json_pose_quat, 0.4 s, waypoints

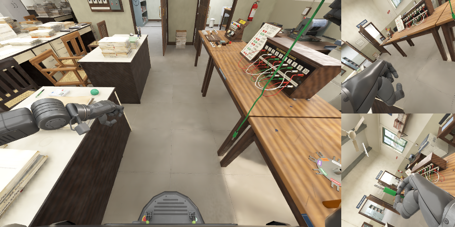R 434 -323 628, 92 34 21, 34 -94 0, 0, tips 17 37 107, 19 52 108, 6 45 63, -10 43 56, -22 42 51. L 419 242 209, 22 -15 -96, -79 56 -26, 7, tips 18 -31 106, 18 -63 108, 6 -43 74, -10 -40 66, -21 -39 60. Base. Head 0 46. Camera 83 0 611, 68 0 -73, 0 -100 0
{"right": {"position": [0.434, -0.323, 0.628], "rotation": [0.135, -0.620, -0.110, -0.765], "gripper": 0.000, "thumb": [0.017, 0.037, 0.107], "index": [0.019, 0.052, 0.108], "middle": [0.006, 0.045, 0.063], "ring": [-0.010, 0.043, 0.056], "little": [-0.022, 0.042, 0.051]}, "left": {"position": [0.419, 0.242, 0.209], "rotation": [0.062, -0.456, 0.880, -0.118], "gripper": 0.007, "thumb": [0.018, -0.031, 0.106], "index": [0.018, -0.063, 0.108], "middle": [0.006, -0.043, 0.074], "ring": [-0.010, -0.040, 0.066], "little": [-0.021, -0.039, 0.060]}, "base": [0.000, 0.000, 0.000], "head": [0.001, 0.800]}

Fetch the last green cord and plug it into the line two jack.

{"right": {"position": [0.436, -0.323, 0.628], "rotation": [0.138, -0.620, -0.114, -0.764], "thumb": [0.018, 0.044, 0.103], "index": [0.020, 0.045, 0.104], "ring": [-0.010, 0.043, 0.055]}, "left": {"position": [0.421, 0.242, 0.209], "rotation": [0.063, -0.456, 0.880, -0.119], "gripper": 0.008, "ring": [-0.010, -0.041, 0.065], "little": [-0.022, -0.040, 0.058]}, "base": [0.096, 0.000, -0.001], "head": [0.012, 0.794]}
